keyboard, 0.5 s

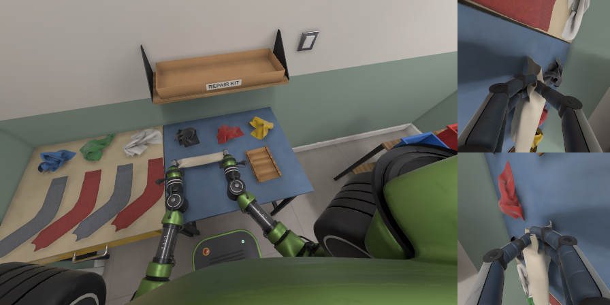R -19 743 433, -18 66 73, 12 75 -65, 0, tips 0 -9 145, 12 2 146, -12 6 147. L -256 743 376, -18 66 73, -22 -75 62, 0, tips 0 6 145, 12 -3 146, -12 -7 147. Base. Camera 1604, 0 85 53, 100 0 0

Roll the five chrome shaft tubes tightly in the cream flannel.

R> a6 f21 w25 L> a6 f21 w25 i1
